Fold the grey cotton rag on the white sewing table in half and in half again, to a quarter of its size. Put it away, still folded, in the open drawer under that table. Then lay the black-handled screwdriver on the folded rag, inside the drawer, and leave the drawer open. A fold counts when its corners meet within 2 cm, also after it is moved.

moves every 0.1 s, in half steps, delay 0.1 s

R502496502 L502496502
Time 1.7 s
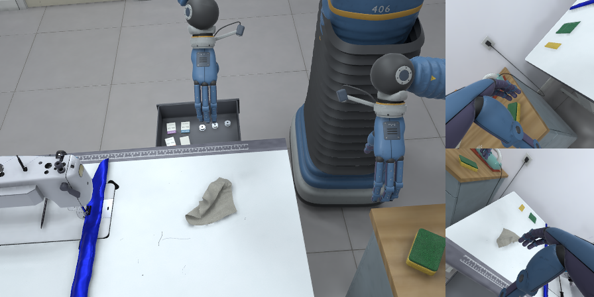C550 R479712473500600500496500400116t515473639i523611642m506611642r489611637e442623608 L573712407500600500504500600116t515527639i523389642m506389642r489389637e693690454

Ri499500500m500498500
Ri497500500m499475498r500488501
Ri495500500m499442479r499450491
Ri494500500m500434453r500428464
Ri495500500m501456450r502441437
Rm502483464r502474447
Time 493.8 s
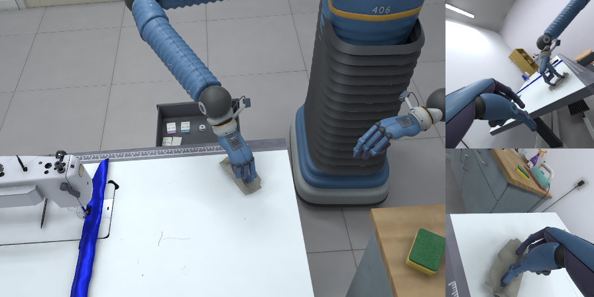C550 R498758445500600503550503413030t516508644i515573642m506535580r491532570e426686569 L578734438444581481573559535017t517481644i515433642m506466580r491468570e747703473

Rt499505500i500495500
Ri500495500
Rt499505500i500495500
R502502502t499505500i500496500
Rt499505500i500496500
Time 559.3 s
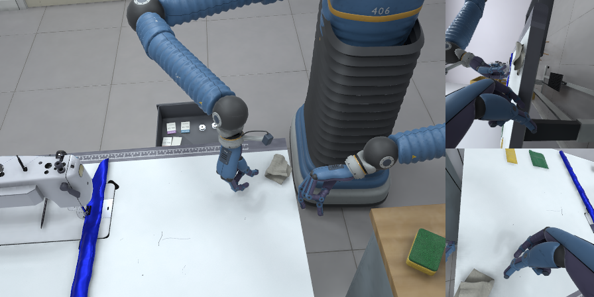C550 R503750434544587522441547435013t516521644i515564642m506535581r491531570e431688546 L546765417464580452593525472020t516484645i515433642m506466581r491468570e705711458

R512494500508510503500 L507472519507498505500
R520492500513518504500 L511462528511496506500
R526492501517522505500 L510456536513494506500
R528492501519526506500 L507454542515494509500
R528494501521528506500 L497460550517494509500
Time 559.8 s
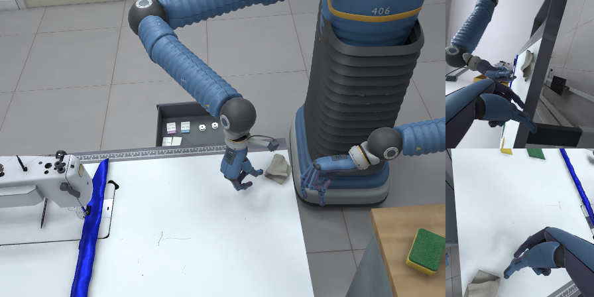C550 R507749434544586525432551447013t516521644i515564642m506535581r491531570e434688540 L547758423462582457592531476020t516484645i515433642m506466581r491468570e709712459

R528492501521528508500 L485470558517494509500
R530492501521528508500 L476478567516496511500
R530492501521528506500 L471484572516496513500
R528494501521528506500 L471484572516496511500e476556512
R526494501519524506500 L471484572516496511500e471554513
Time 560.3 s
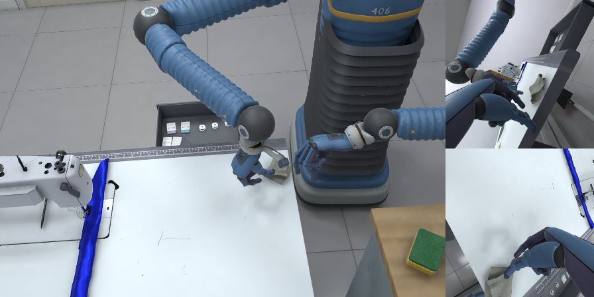C550 R514748434547583529419554477013t516521644i515564642m506535581r491531570e439687528 L542751439456584468590542486020t516484645i515433642m506466581r491468570e708723461

R524496502515520505500 L469482570516494511500e469558515
R526500505509512504500 L469486570516494511500
R530504505 L470490564514496511500
R533506506502500500500e511502482 L470494545509498508500
R531510508e511502482 L468500531
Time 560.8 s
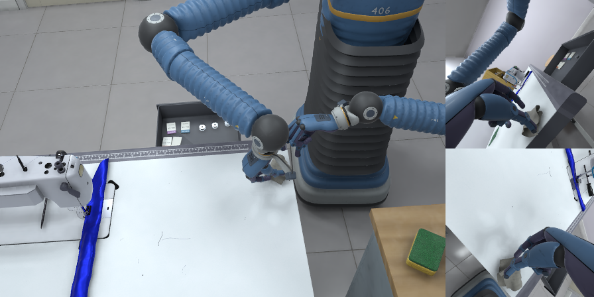C550 R521749435549581532415552496013t516521644i515564642m506535581r491531570e444687520 L533748457449583478586552498020t516484645i515433642m506466581r491468570e701738466

R525512507 L468506521502500502500
R519516506 L467514516
R511516504 L470510509
R505516505 L476506508
L487504506
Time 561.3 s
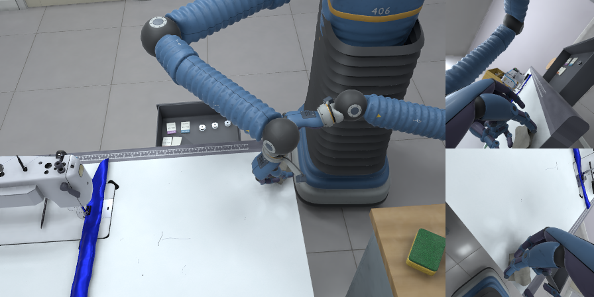C550 R526753436549581532415553496013t516521644i515564642m506535581r491531570e445688517 L524751463447583480584553499020t516484645i515433642m506466581r491468570e691745467

hold
hold
Rt499498500m501500500
R502498500
R504498503
R504500503t498499500
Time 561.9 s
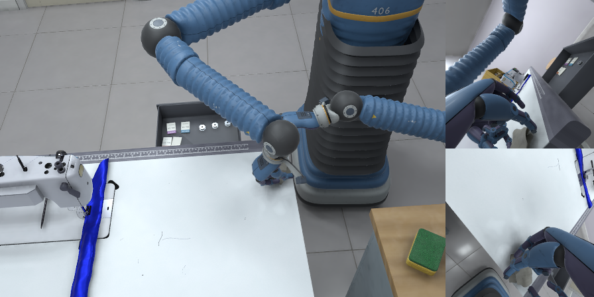C550 R526755436549581532415553496014t517520645i515564642m506534581r491531570e445689517 L522752463447583480584553499020t516484645i515433642m506466581r491468570e690746468

R504500503
R504500503
hold
hold
Ri499502501 L490494500500498500500
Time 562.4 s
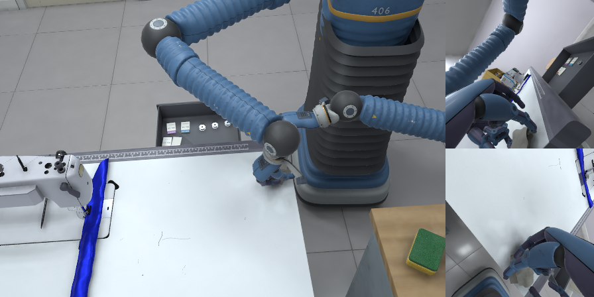C550 R527755436549581532415553496014t517520645i515563642m506534581r491531570e445689517 L522752463447583480584554499020t516484645i515433642m506466581r491468570e690746468

R504498503 L478494498
R504500503 L476494496
R504500503i500503501 L483494493500500498500
L494494491
R504500503i500504501 L502494486
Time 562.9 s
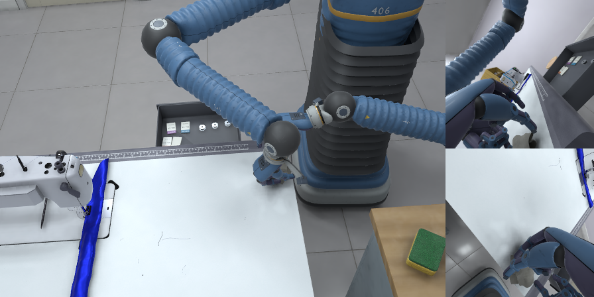C550 R527756437549581532415552496013t517520645i515562642m506534581r491531570e445689517 L517751462448583480585553500020t516484645i515433642m506466581r491468570e685745467

Ri500505501 L509496483
R504500503 L509496483
Ri500506502 L509496485
R504500503 L509494485
Ri499507502 L509496485
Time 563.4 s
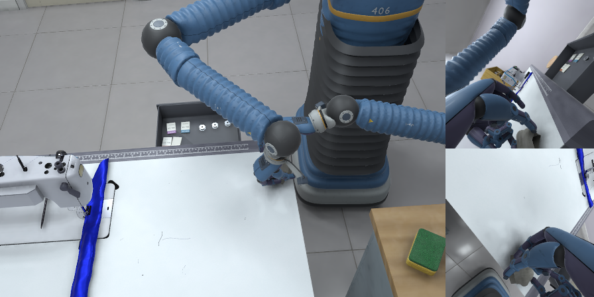C550 R527756437548581532415552496013t517520645i515562641m506534581r491531570e445689517 L519751457448583480585553500020t516484645i515433642m506466581r491468570e686743466

R504502503 L506496487
L505496493
Ri500508502
hold
Ri500509503
hold
Ri500510503 L502498500
L502502498
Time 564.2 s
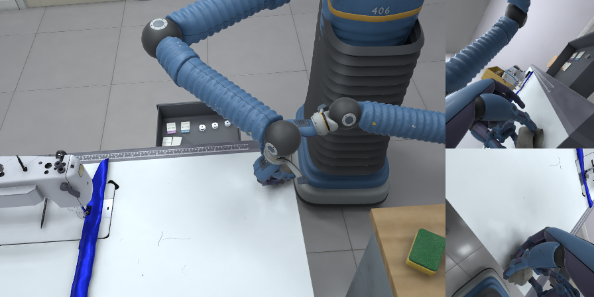C550 R527756437548581532415552496013t517520645i515562642m506534581r491531570e446689517 L520751455448583480585553500020t516484645i515433642m506466581r491468570e688741465

R502502502 L503506496
Ri499511503 L503508496
L502506498500500502500
hold
hold
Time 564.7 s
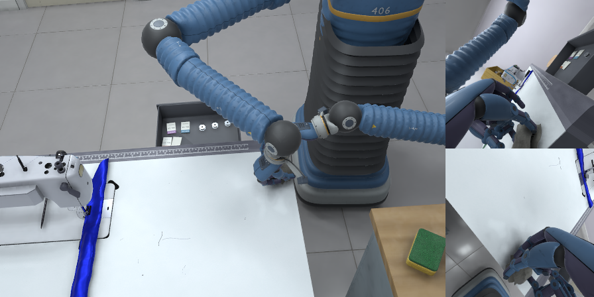C550 R527756437548581532415552496014t517520645i515562642m506534581r491531570e446689517 L520753454448583479585553500020t516484645i515433642m506466581r491468570e688742466

Ri499512503
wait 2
Ri500513502 L500500500
L500502500
L498502500
L498502502
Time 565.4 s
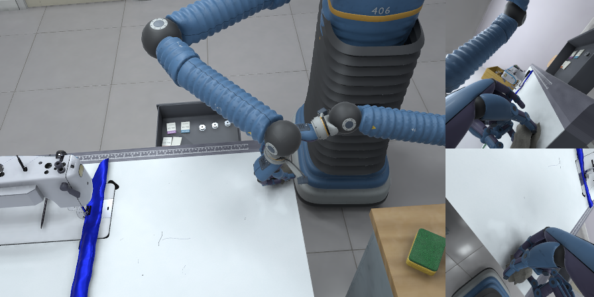C550 R527756437548581532415552496014t517520645i515563642m506534581r491531570e445689517 L520754454448583480585553500020t516484645i515433642m506466581r491468570e688743466

Ri499513503 L498504502
hold
L500502500
Ri499513503 Lt499502500
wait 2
L504484503t499503499
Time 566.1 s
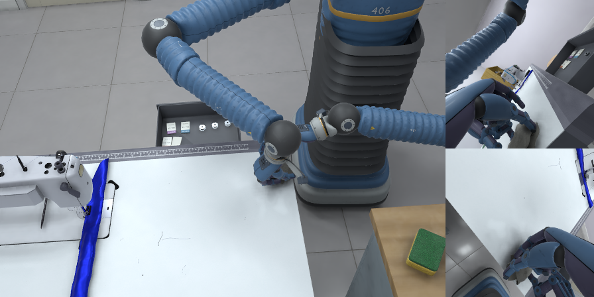C550 R527755437548581532415552496014t517520645i515563642m506534581r491531570e446689517 L520754454448583479585553500019t515483645i515433642m506465581r491468570e687743466

L508470503
L511456504t499502500
Ri499514504 L518452499t499501500
R501502504 L535466486500498500500t499500500
L552486473502494500500
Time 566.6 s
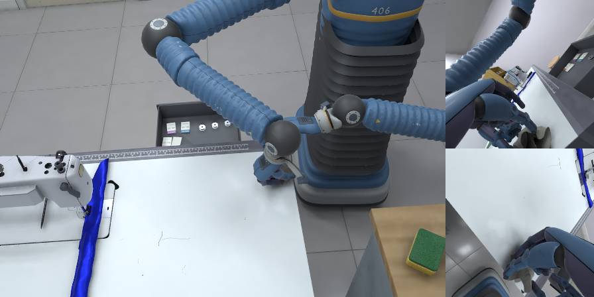C550 R527755436548581532415552496014t517520645i515563642m506534581r491531570e445689517 L522746453448583479585553500021t515485644i515433642m506466581r491468570e689739464

L562500462504494503500
R502504502 L565504457504494503500
Ri500514502 L567506457504494503500
L566508459504494503500
R500502502 L566508459504494503500e559490511
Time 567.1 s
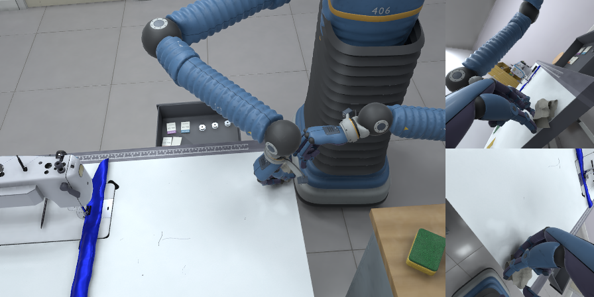C550 R527755437548581532415552496015t517520645i515564643m506534581r491531570e445689517 L539747442448582479583555506020t515484644i515433642m506465581r491468570e704738466

R500502502 L562506460504494503500e555484508
L550504468
Ri499512502 L536504478502496500500
L520500489
L507498497
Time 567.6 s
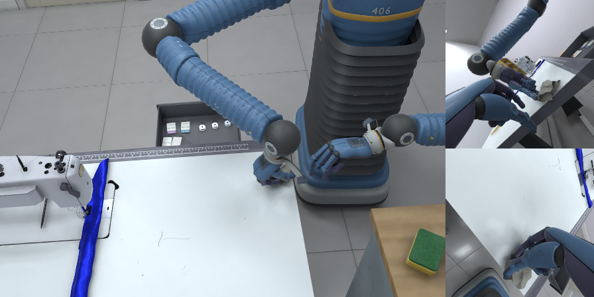C550 R527755436548581532415552496015t517520645i515565642m506534581r491531570e445689517 L552749434447582479582556512020t515484644i515433642m506465581r491468570e718735469

Ri499511503
hold
R502496500
R496490499i500511502
R491484496500502498500i500509501
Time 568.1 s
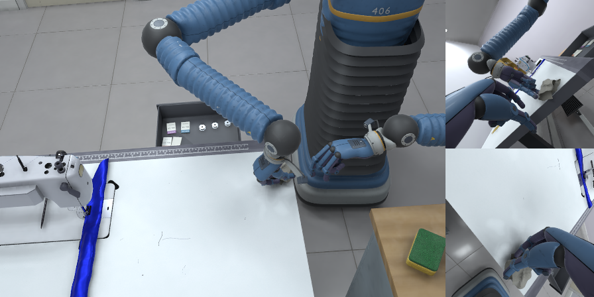C550 R527754436548581532415552496016t517520645i514568644m506534581r491531570e445689517 L552749433447582479582556512020t515484644i515433642m506465581r491468570e718735469

R487478496i500505501
R485472495498496500500i501500500
R486472499491484504500i500492499
R485474503486470510500i500490498
R480472509483456513500
